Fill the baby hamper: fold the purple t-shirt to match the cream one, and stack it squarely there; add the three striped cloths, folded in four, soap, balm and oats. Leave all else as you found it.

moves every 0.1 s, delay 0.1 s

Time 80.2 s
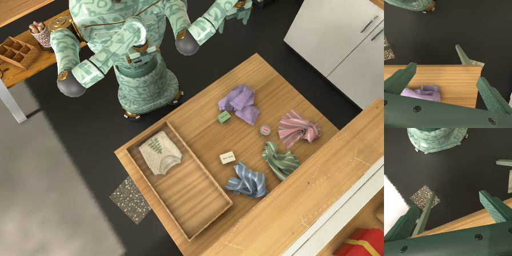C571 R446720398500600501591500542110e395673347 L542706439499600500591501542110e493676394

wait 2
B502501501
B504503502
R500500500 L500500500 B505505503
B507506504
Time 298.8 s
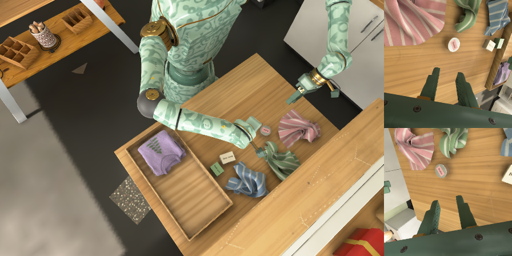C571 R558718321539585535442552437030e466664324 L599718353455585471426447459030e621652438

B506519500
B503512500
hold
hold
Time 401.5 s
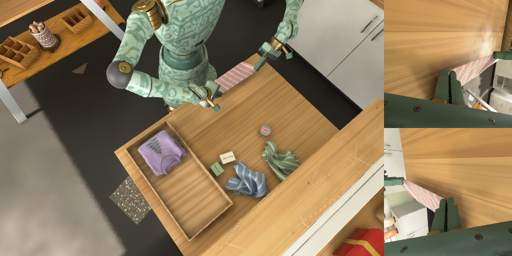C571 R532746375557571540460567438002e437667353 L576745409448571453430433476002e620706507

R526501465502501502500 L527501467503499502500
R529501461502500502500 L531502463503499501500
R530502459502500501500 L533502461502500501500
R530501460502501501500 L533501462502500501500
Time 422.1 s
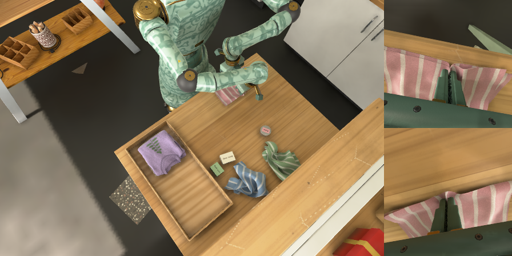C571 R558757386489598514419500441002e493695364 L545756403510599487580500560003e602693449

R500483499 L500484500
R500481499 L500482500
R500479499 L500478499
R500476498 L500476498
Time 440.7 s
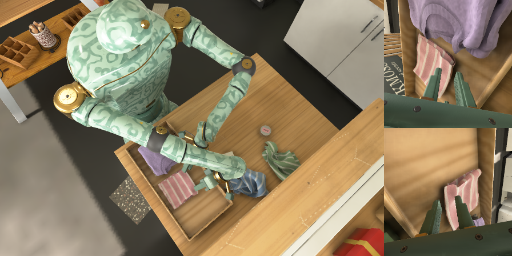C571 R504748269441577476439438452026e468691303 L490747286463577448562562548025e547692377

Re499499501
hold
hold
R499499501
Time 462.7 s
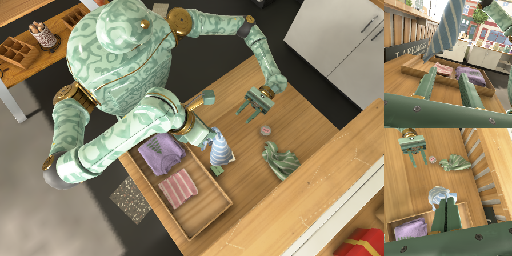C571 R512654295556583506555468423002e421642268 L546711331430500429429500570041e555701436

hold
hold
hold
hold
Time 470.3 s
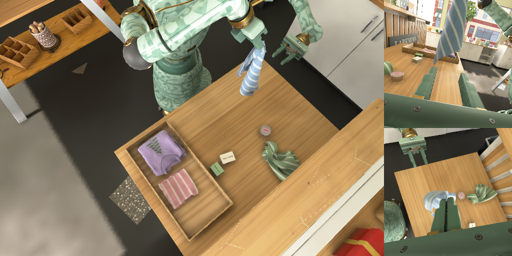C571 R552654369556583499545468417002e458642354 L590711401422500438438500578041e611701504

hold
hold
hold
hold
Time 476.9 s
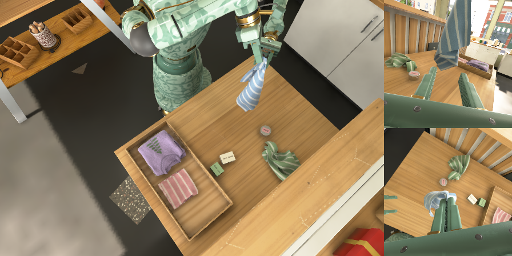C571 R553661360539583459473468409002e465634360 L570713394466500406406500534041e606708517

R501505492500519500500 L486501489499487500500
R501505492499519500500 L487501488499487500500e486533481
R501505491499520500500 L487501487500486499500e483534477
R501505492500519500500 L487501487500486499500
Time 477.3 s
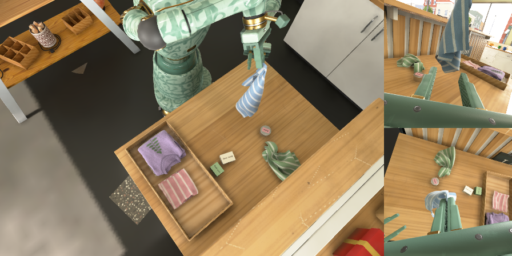C571 R554664356526583450448468421002e471632365 L565714389485500401401500515041e601720511

R500505492500519500500 L487500487500486500500
R500506492500519500500 L488501488500486500500
R500505493499519500500 L489500489500486500500
R500504494499519500500 L490500490500487500500
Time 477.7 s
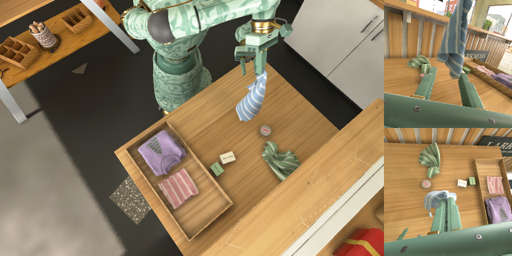C571 R554666352510583445428468439002e478632370 L559715384506500400400500494041e592735499

R500503494500516500500 L490500491500489500500
R501503494500512499500 L491501491500491500500
R501503495499510499500 L492501491499492499500
R500503495499510500500 L493500491499493499500
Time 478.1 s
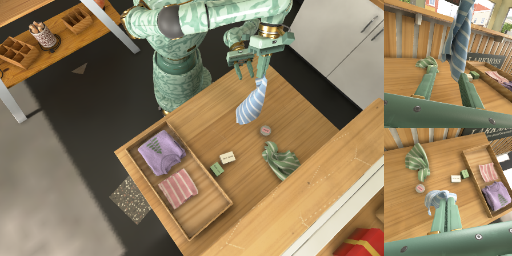C571 R554668349497583444415468458002e484632374 L556715380522500403403500478041e579745489

R500503495500510500500 L493500491500493500500
R501503496500510500500 L494500491500493500500
R500503496500510500500 L494500492500493500500
R500502497500510500500 L496500493500493500500
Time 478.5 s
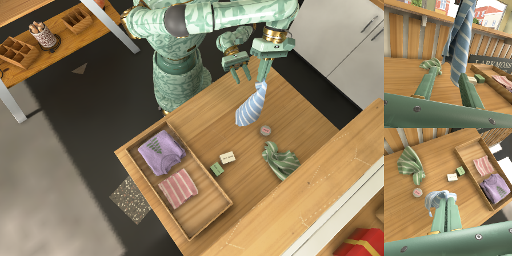C571 R555670347489583445410468471002e489634377 L553716375533500406406501467041e570749482

R500501498500510500500 L497500495500492500500
R499500498499509500500 L498500496499493500500
R499500499499506500500 L498499498499496500500
hold
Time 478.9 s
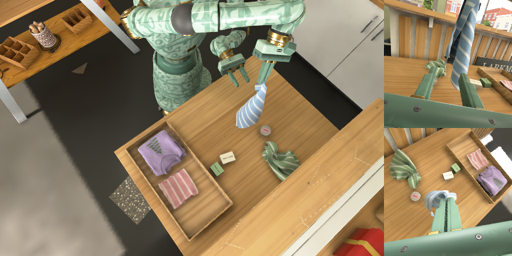C571 R555670346481582447407468484002e494636381 L552716373543500410410500457041e562751477

hold
R500499501 L500500501
hold
hold
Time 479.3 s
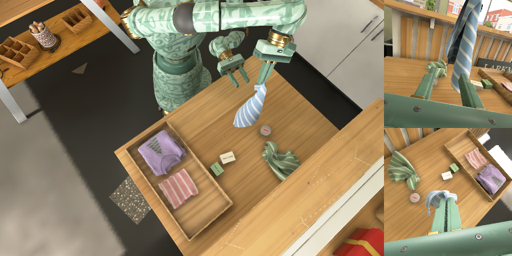C571 R555671346480582447406468486002e494637381 L552716373544499410410500456041e561751476

hold
hold
hold
hold
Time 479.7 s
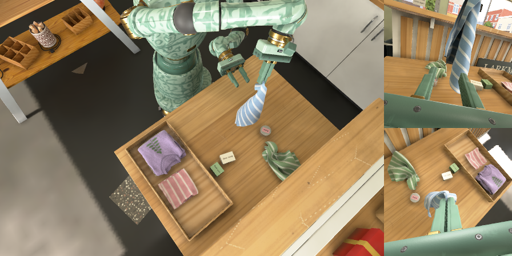C571 R555671346480582447406468486002e494637381 L552716373544499410410500456041e561751476

hold
hold
hold
hold
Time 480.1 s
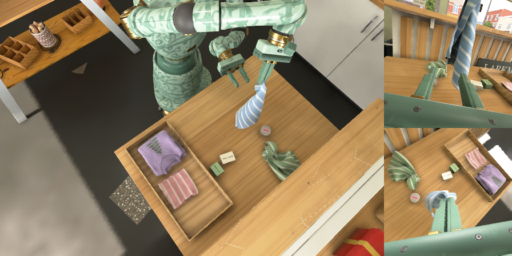C571 R555671346480582447406468486002e494636381 L552716373544499410410500456041e561751476

hold
hold
hold
hold
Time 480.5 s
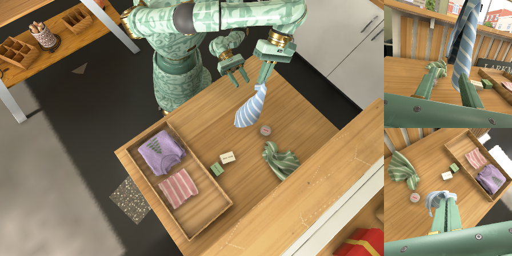C571 R555671346480582447406468486002e494636381 L552716373544499410410500456041e561751476

hold
hold
hold
hold
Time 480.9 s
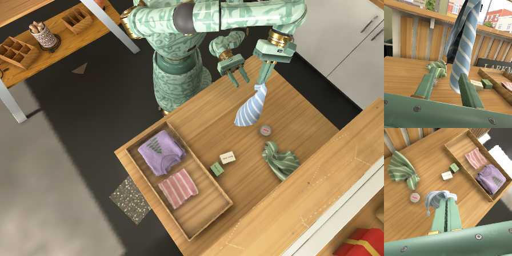C571 R555671346480582447406468486002e494636381 L552716373544499410410500456041e561751476

hold
hold
hold
hold
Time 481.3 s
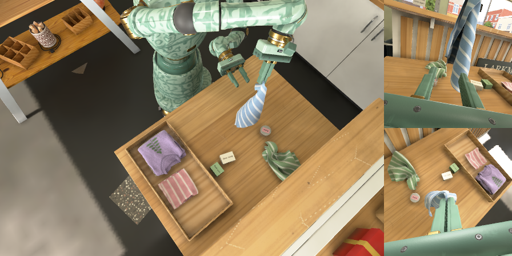C571 R555671346480582447406468486002e494636381 L552716373544499410410500456041e561751476

hold
hold
hold
hold
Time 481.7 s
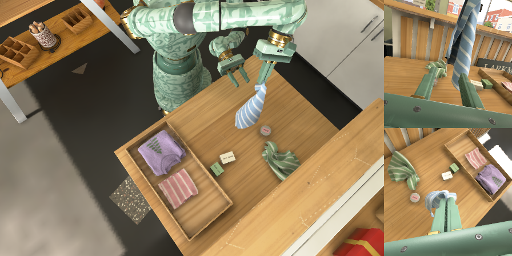C571 R555671346480582447406468486002e494636381 L552716373544499410410500456041e561751476

hold
hold
hold
hold
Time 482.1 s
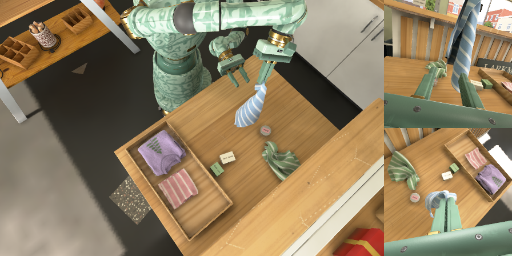C571 R555671346480582447406468486002e494636381 L552716373544499410410500456041e561751476

hold
hold
hold
hold
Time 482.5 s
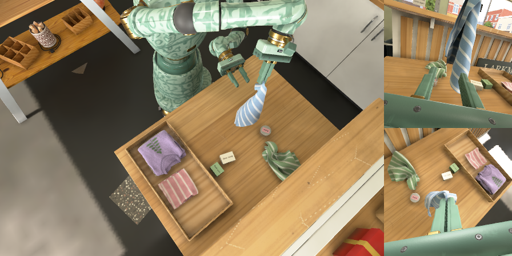C571 R555671346480582447406468486002e494636381 L552716373544499410410500456041e561751476

hold
hold
L507497495501503500496
L514495490501506500493
L518495487500508500500
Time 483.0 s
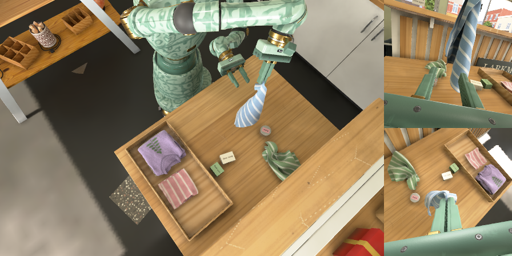C571 R555671346480582447406468486002e494637381 L553715372542500409409500458037e562751476

L517495486500508501500
L514495486500507501500
L509497486500505500497
L506498486500504500500
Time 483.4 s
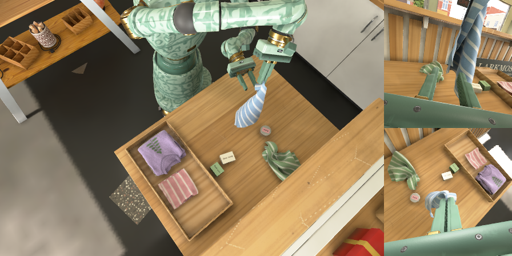C571 R555671346480582447406468486002e494636381 L560713366532500405405500468034e573745475

L504498487500504500500
L503499489501504500500
L502499492501504500500
L500499496500502500500
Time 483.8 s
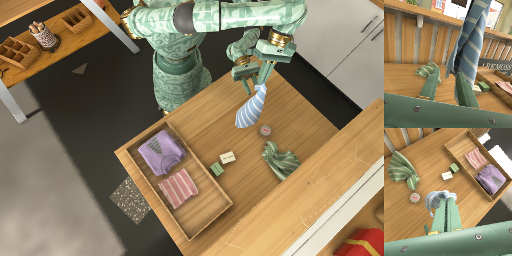C571 R555671346480582447406468486002e494636381 L562713360527500404404500473031e578742472

hold
hold
hold
hold
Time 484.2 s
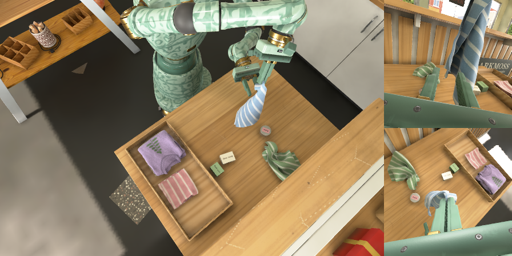C571 R555671346480582447406468486002e494636381 L562713359525500403403500475031e579741472

hold
hold
L501499497500499500500
L502499493500498500500
L502498490500497499500
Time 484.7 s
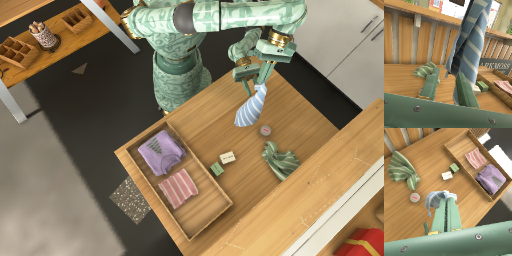C571 R555671346480582447406468486002e494637381 L562713358525501403403500475031e579741471

L503498489500496499497
L503498488500496500500
L503498488499497500500
L502498491499497500500
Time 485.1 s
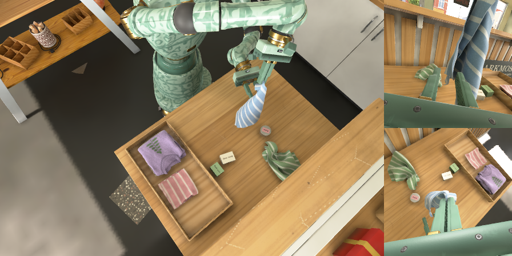C571 R555671346480582447406468486002e494636381 L564712353530501405405500470028e576741466

L502499495500497500500
L501499498
hold
hold
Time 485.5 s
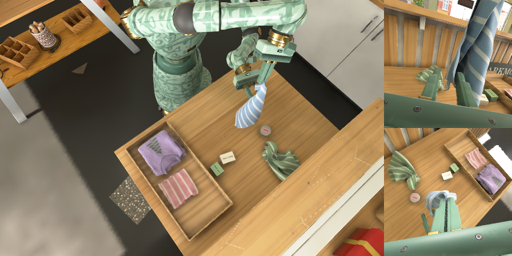C571 R555671346480582447406468486002e494636381 L565712350534500406406500466028e574741463

L499500500500500500492
hold
hold
hold
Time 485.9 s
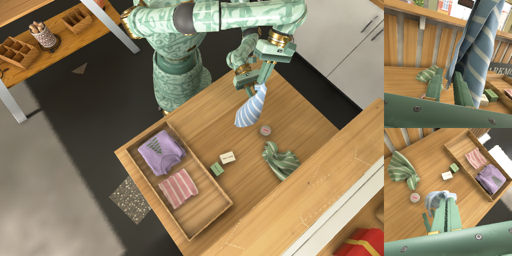C571 R555671346480582447406468486002e494636381 L565712350534500406406500466020e574741463

L500499501500500500492
hold
hold
hold
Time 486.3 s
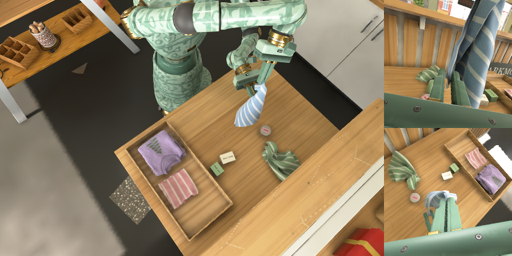C571 R555671346480582447406468486002e494636381 L565712350534500406406500466012e574741463

L499499501500500500496
hold
hold
hold
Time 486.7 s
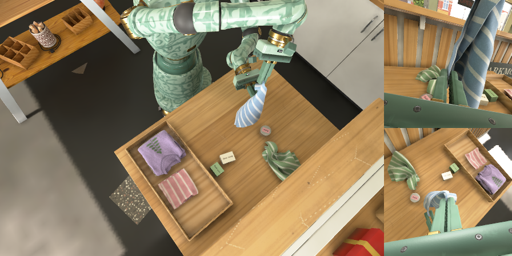C571 R555671346480582447406468486002e494636381 L565712351534500406406500466006e574741463

L500500500500500500495
hold
hold
hold
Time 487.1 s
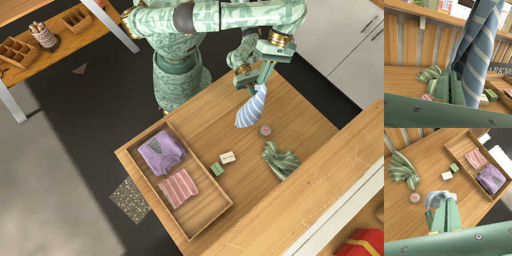C571 R555671346480582447406468486002e494636381 L565712350534500406406500466002e574741463

hold
hold
hold
hold
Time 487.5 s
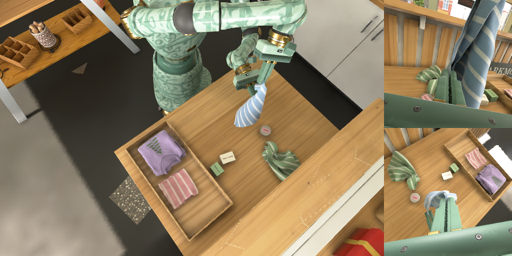C571 R555671346480582447406468486002e494636381 L565712350534500406406500466002e574741463

hold
R498500501503494502500 L500498502500505500500
R497500502505489505500 L500497504500510500500
R495499503506487505500 L501496507500512500500
R495499504506487505500 L503495508500513500500
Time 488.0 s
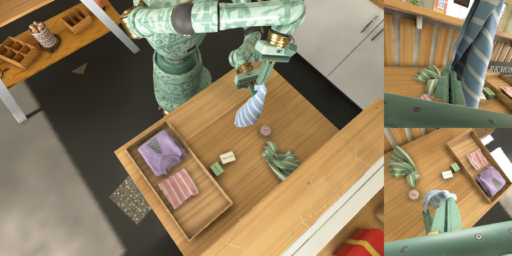C571 R554671346481584448409466477002e493636380 L565712351527500404404500473002e578739465

R493499503506486505500 L503494509500513500500
R493499504506486506500 L504495509500513500500
R493499505506487506500 L504494510500513500500
R493499505506487506500 L504494511500513500500
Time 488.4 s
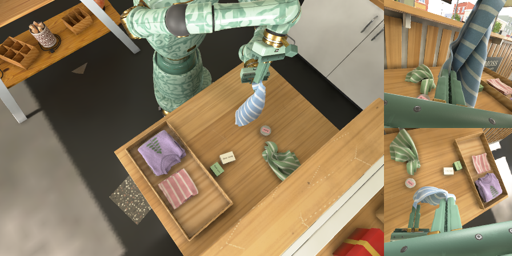C571 R552671347485587452419462457002e488634377 L566710355509500400400500491002e590732472

R493499504506486505500 L504494511500513500500
R493500505506486505500 L503494511501513500500
R494500505506486505500 L503493511503514499500
R494500505507486506500 L504494512505515498500
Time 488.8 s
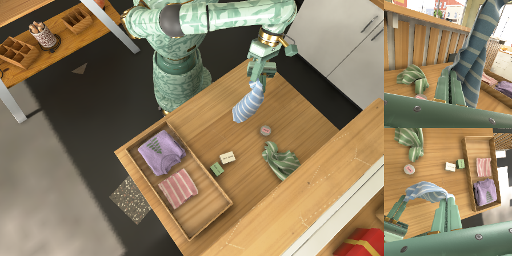C571 R549671349487589457433460438002e484632375 L568707359490500400400500510002e601722480

R494500505507486506500 L505494512505515498500
R494501506507486506500 L505494512506516498500
R494501506506485506500 L504493513506516498500
R493502505506485506500e495502494 L505492514506515498500
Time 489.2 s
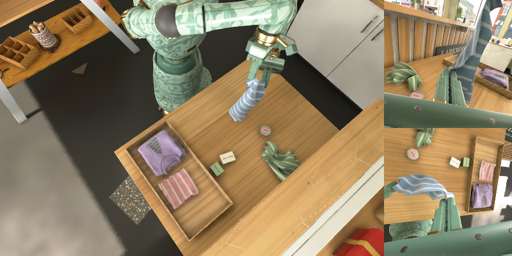C571 R547671351487592463451462421002e482631373 L569705364468507405405501532002e611700484

R493502506506486506500 L505492514506515497500
R493503506507486506500 L505492513506515497500
R493502508507486506500 L504491514506516497500
R493503509506485506500 L502491515506516496500
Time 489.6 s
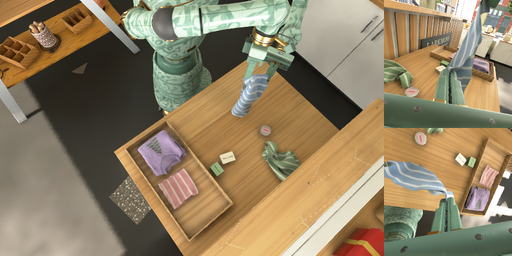C571 R544672353486594469473466410002e480632371 L571701370449515415415501552002e614674485

R492503509506485506500 L501491516509512493500
R491504510507484506500 L500491516512509489500
R489505511508484506500 L499490518513508487500e487459502
R489506512508484506500 L498489520513507487500e488467505
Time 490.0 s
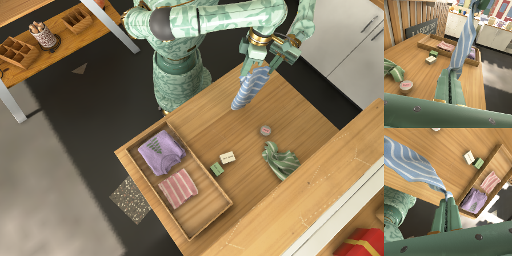C571 R541674357484595475498474403002e478631370 L572698377437530429425501567002e611656484

R489507513507484507500 L497489522513507487500e487469506
R489507514507483507500 L496488522513508486500e486470504
R488508514507483506500 L494489521513508486500e487475502
R488508514507484506500 L492490520513507486500e487478499
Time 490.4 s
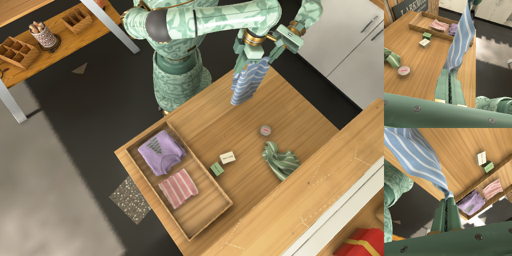C571 R537677363480596481524486404002e475631369 L571693386438553443433501574002e605643487

R488508515506487506500 L490492519513505487500e486478500
R488508516505490505500 L489492519513503488500e485478500
R487508516504491504500 L487492520513501488500e484478501
R487509516504491503500 L487493521513501488500e484480501
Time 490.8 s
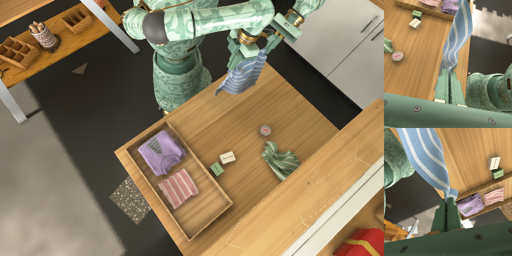C571 R532681369476596484543496410002e473631367 L567689394446573459438498579002e600634488

R487509516505491503500 L488493520513501488500e485482499
R488508515505491504500 L489494519513501489500e486484497
R490506513504491504500 L491495517513501489500e486486493
R492505510504492504500 L493496513511501489500e487489491
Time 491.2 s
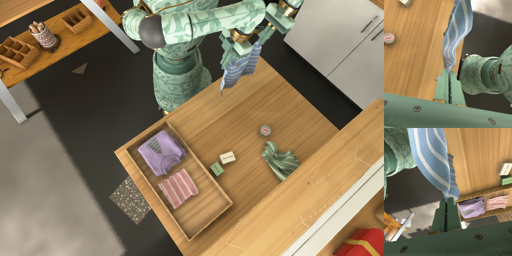C571 R526685375473595487555504417002e471632365 L562686403459588475438494578002e594626488

R495502505502495502500 L496498507507501493500e492494493
hold
R500499501500500500500 L500499501
hold
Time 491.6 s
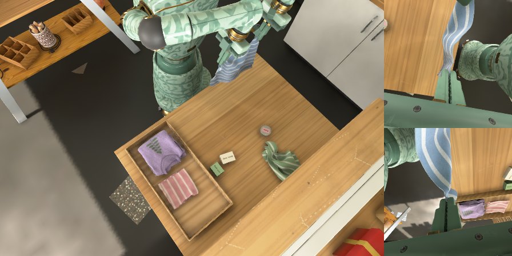C571 R524686378471595488562509422002e470633364 L560686406469594485438492578002e590623486

hold
hold
hold
hold
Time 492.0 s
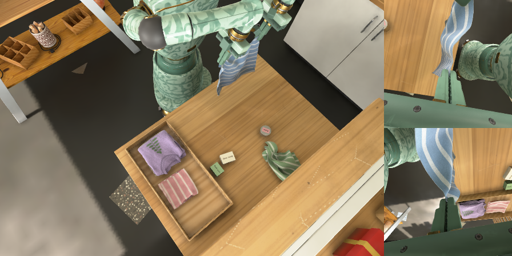C571 R524686378471595488561509422002e470633364 L561686406468594485438492578002e590623486

hold
hold
hold
hold
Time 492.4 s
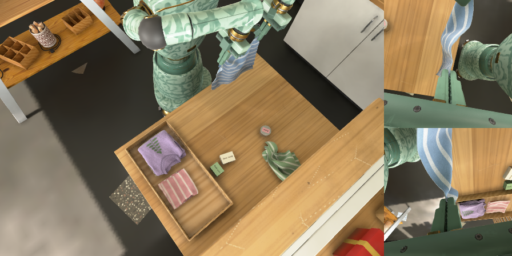C571 R524686378471595488561509422002e470633364 L561686406468594485438492578002e590623486

hold
hold
hold
hold
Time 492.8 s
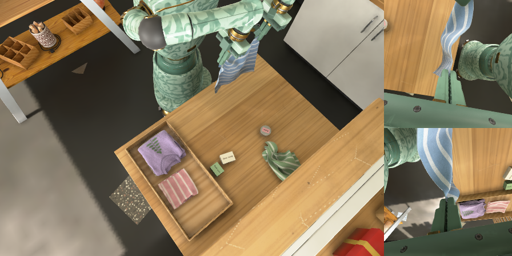C571 R524686378471595488561509421002e470633364 L561686406468594485438492578002e590623486

hold
hold
hold
hold
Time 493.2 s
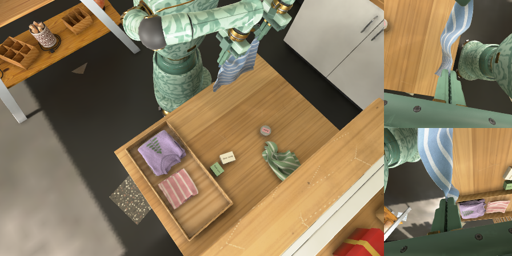C571 R524686378471595488561509421002e470633364 L561686406468594485438492578002e590623486

hold
hold
hold
hold
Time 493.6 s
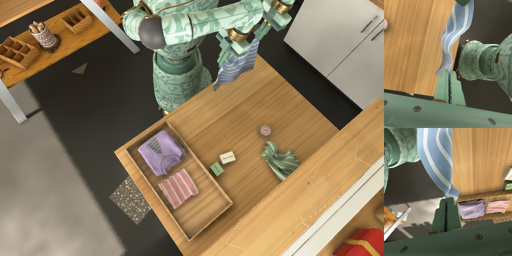C571 R524686378471595488561509421002e470633364 L561686406468594485438492578002e590623486

hold
hold
hold
hold
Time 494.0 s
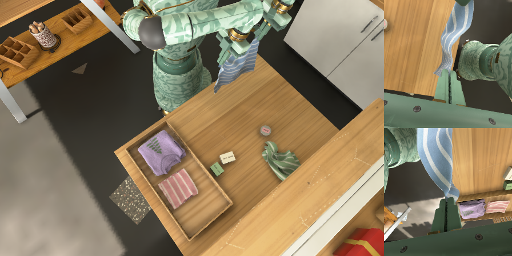C571 R524686378471595488561509421002e470633364 L561686406468594485438492578002e590623486

hold
hold
hold
hold
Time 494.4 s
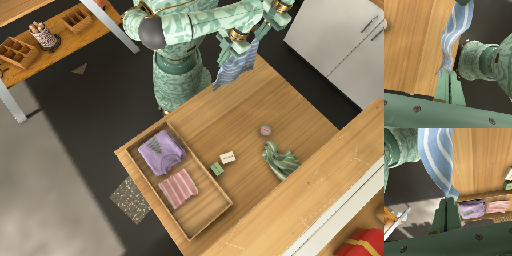C571 R524686378471595488561509421002e470633364 L561686406468594485438492578002e590623486

hold
hold
hold
hold
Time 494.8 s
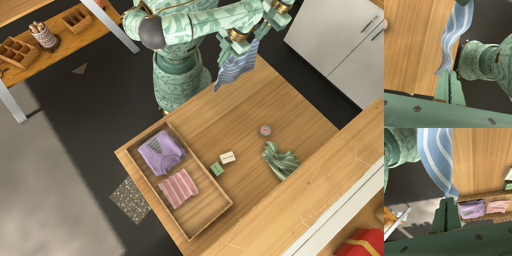C571 R524686378471595488561509421002e470633364 L561686406468594485438492578002e590623486

hold
hold
R495500505501500501500 L496500506501500501500
R490501510502500502500 L492501511502500502500e506504505
